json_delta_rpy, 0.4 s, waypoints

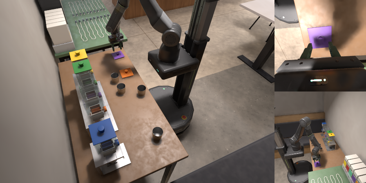R 358 -310 71, 1 0 -100, 100 4 1, 52. Base. Camera 652 853 912, -24 -61 -76, -92 39 -1

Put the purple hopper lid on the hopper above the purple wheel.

{"arm": {"position": {"x": 1.8, "y": 4.5, "z": -43.0}}, "base": {"forward": -0.1, "left": 0.2, "turn_left": 0.0}}
